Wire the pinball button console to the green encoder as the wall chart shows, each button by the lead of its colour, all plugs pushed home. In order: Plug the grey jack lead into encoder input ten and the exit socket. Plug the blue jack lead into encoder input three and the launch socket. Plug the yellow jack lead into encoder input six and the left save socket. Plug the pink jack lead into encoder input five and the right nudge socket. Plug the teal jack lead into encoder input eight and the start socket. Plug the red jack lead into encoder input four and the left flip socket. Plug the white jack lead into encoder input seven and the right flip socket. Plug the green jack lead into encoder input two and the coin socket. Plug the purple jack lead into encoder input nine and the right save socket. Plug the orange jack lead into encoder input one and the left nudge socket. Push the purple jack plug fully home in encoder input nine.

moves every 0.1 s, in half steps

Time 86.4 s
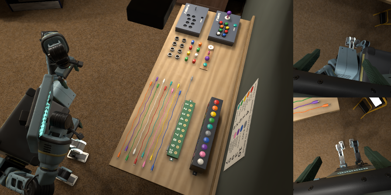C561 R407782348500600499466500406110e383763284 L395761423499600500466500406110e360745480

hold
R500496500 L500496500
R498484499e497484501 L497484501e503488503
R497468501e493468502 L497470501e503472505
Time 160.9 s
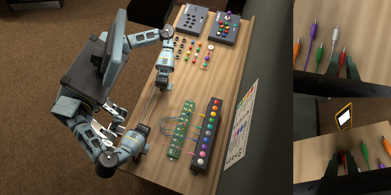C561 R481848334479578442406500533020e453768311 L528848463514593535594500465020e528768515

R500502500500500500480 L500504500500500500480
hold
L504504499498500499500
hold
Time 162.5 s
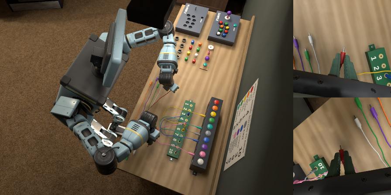C561 R502828356502596473421518559010e452759313 L540828450528593525567500426011e526757510

R569490553523516474500 L551492476500534500500
R569490553523518474500 L553492477500534500500
R567490552521516473500 L551492476500532500500
R567488552521516473500 L551492476501532498500
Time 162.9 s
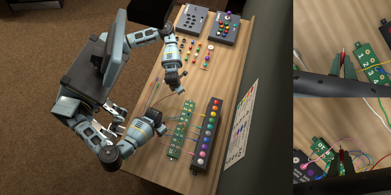C561 R519826370521597489435522573011e457762316 L553826444533593516543500410011e527758510

R568490551521516473500 L551492476501534498500
R568488551521516473500e519504519 L551492476500534500500
R568488551522516476500 L552494474500532500500
R568486551522516476500 L550494476500532500500
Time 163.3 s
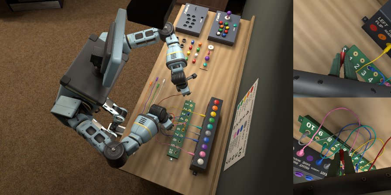C561 R534823381539592501450520584011e462764321 L564825438537593507519500402011e527759508

R568488551521518473500 L550494476500534500500
R568486551521518473500 L550492474500534500500
R568486551521516473500 L550494476500534500500
R567488548521516473500 L550498476500534500500
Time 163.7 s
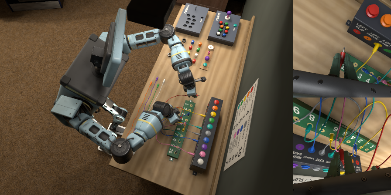C561 R549820392557582509465515592011e468768327 L575823433537593497493499400011e528761506

R563496545521516473500 L550510476502532501500
R557506539520516475500 L547524477502532501500e508516475
R540532525520516477500e512546514 L539542481500528500500
R523554513517514478500e503556503 L529550486501522498500
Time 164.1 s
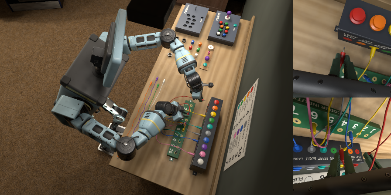C561 R560824400572568513478505597011e473776332 L585830428535593489471500404011e529765501

R511554505514510481500e497556497 L522548490501516498500
R502548501510508488500 L514542494500510500500
R500522500 L508518496498506499500
R498508499
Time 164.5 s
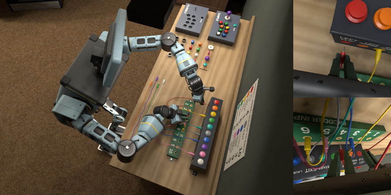C561 R560832401577562513483500598011e472786332 L588837427535593486464500407011e530770499

L500500500
hold
L500500500
hold
R502502501
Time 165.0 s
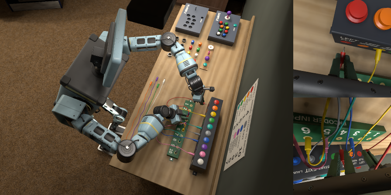C561 R560832400577562513483501598011e472786331 L588837427535593486465500407011e530770499

R503508499
R503516499 L503498499
R503520499 L508496496
R502524501 L514496494
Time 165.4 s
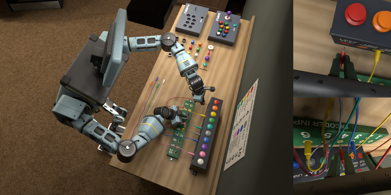C561 R561835400577562513483501598011e472788332 L589836427535593486465500406011e530770499

R500530500 L521498492
R500532500 L526500491
R501536498 L528500490
R501536498e501516504 L530500491
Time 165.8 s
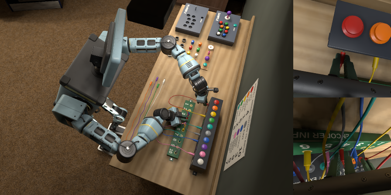C561 R561840400578561513482501598011e472792332 L593836425534593486464499407011e530772494

R501538498e501512504 L530500491
R501538498 L528500492
hold
R503526499 L516500497
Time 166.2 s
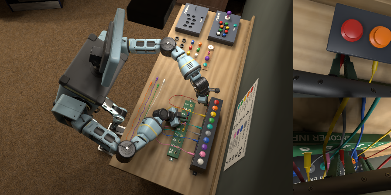C561 R561841400580559513483501598011e472793332 L594836424533594488465500406011e530773491

R501506498 L502500501
R501496498 L494500505
hold
R501494498
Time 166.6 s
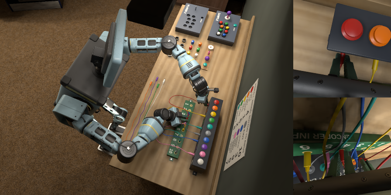C561 R561841400577562514482500598011e472791332 L594836424535592486464499407011e531772494

hold
hold
R501494498499500497510 L495500503502500501510
R501494498499500497509
R500496500500502500500
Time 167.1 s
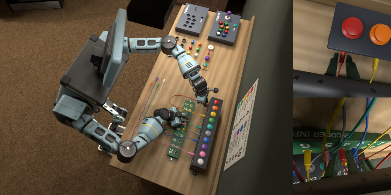C561 R561840400578562513482501598020e472791332 L593836425535593486464500407021e530772494

hold
R488490498 L495486503
R466468494e487476475 L486458506500498500500
R443452487497496503500e478460462 L472442516501490498500
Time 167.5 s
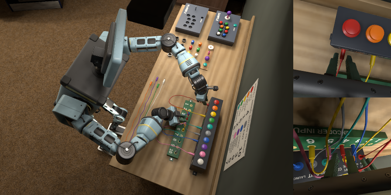C561 R556835399577562513483501598020e471789330 L591830426536592487466500406021e530769496

R427450479493492508500e471450453 L458448529501478496500
R425462472489488515500 L451466537501470496500
R433480466483482522500 L451482541502466494500
R440492464480478525500 L456490541502466492500
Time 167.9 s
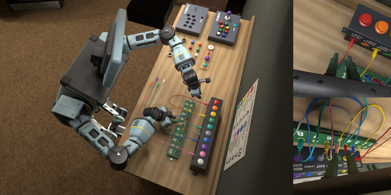C561 R541828393568572514472508596020e464778320 L580824434541591497488502401021e528762505

R442498463480478525500 L454494540502466494500
R442498463480480525500e472454476 L452494539502464494500
R442496463480480525500e476454484 L451492541504464495500
R442496463480478525500 L452494539504464495500
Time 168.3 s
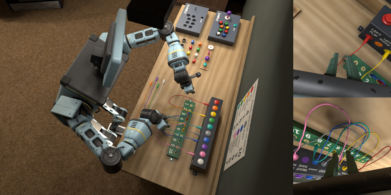C561 R528827384551585511455516588020e458768315 L570822443544589511515505401021e527758510

R443500461481478528500 L454498540502464494500
R443500461482480526500 L454498540502464492500e494486513
R443500461480480525500 L451502541504466495500e494484506
R442502459480480525500 L450504541504464495500e497492503
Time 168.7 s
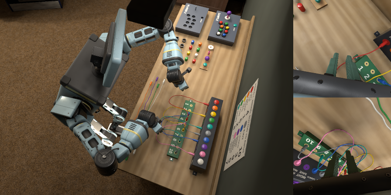C561 R515827375533594504438518577020e452763312 L559822452544586525541506409021e525755512

R444506459480480525500 L450508539502464494500e499500504
R444508459480480525500 L450512539502464494500
R443512461480480525500 L450516541502466494500
R444514459480480525500 L450520541502466494500
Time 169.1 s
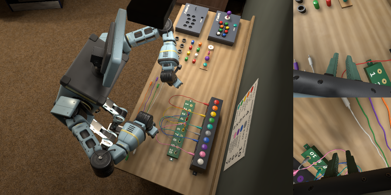C561 R502829367515599493424516563020e449760310 L548825461539584537564504423021e525756514

R444518459480480525500 L450526539504464495500
R444522459480480523500e492494498 L450530539504464493500
R446526458480480523500 L448534538502466492500
R444528459480480525500 L448538538502464494500e504518499
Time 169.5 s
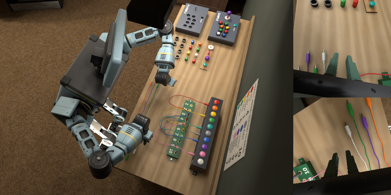C561 R490834357499598479413509548020e447760309 L536832470532581549582502443021e526760515

R444528459480480525500 L448540538502464494500e504518499
R449526461483482522500 L452536533502468494500
R460522469486486519500 L461530530501474496500
R473514479490490513500 L475518519501482496500
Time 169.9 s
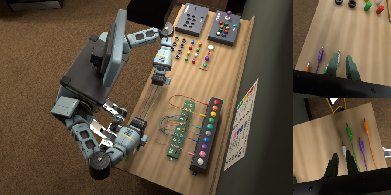C561 R480839350487593466407501536020e446761308 L527839477523579557593500463021e527764515

R488506492 L489508509
hold
hold
hold
R500514500500498500500 L500514500
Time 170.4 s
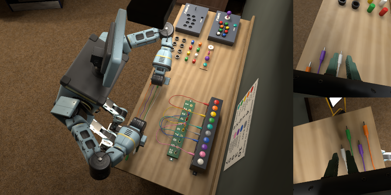C561 R479840349487593465406500535020e446762308 L526839478522579557593499464021e527765515

R500530500500496500500 L500530500499498502500
R500534500500496500500 L500536500
R500530500 L500530500
R500526500 L498524499
